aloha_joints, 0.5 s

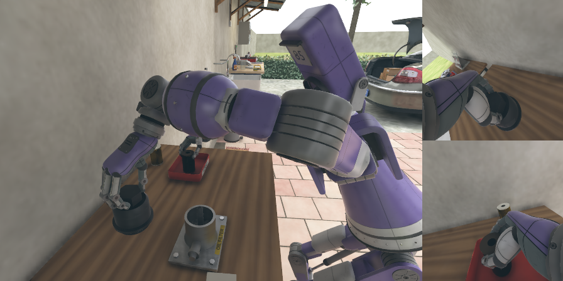R joints 113 42 -97 92 -119 21 -89, 644 -33 950, 7 78 -63, 100 -9 1, 49, tips 16 13 124, 21 76 125, 3 78 125, -12 76 121. L joints 0 127 34 90 84 -89 91, 523 456 1125, 0 0 -100, -32 -95 0, 42, tips 15 -19 124, 21 -75 125, 4 -76 126, -13 -70 122. Torso joints 389. Base. Camera 211 748 1428, 34 -84 -42, -93 -37 -1
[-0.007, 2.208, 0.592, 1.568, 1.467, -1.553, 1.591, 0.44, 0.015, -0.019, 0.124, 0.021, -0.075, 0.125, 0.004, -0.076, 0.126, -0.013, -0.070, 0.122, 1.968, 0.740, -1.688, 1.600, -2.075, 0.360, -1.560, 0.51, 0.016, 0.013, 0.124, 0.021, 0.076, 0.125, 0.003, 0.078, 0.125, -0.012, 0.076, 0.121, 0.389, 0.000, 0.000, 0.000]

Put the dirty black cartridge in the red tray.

[-0.006, 2.208, 0.593, 1.568, 1.467, -1.554, 1.591, 0.28, 0.017, -0.041, 0.118, 0.020, -0.060, 0.122, 0.005, -0.068, 0.124, -0.013, -0.070, 0.122, 1.983, 0.740, -1.712, 1.590, -2.021, 0.338, -1.608, 0.53, 0.016, 0.012, 0.124, 0.021, 0.077, 0.125, 0.004, 0.079, 0.125, -0.012, 0.077, 0.121, 0.389, 0.000, 0.000, 0.000]
